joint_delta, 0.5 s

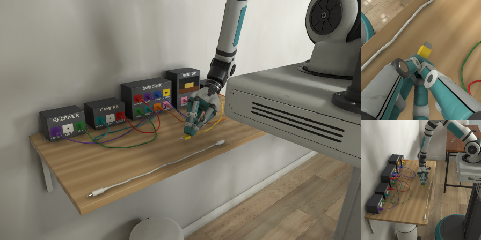R joints 17 49 116 50 53 -55, 439 48 974, -15 69 -71, 97 -2 -22, 2, tips 0 -9 150, 3 -1 149, 5 8 151, -4 6 151, -7 -3 151. Torso joints 862. Base. Camera -161 588 1336, 71 -59 -38, -63 -77 1

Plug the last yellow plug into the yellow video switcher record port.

R526428546547491545557t500536471i456513460m470457456r529460458l547517457 B500500500
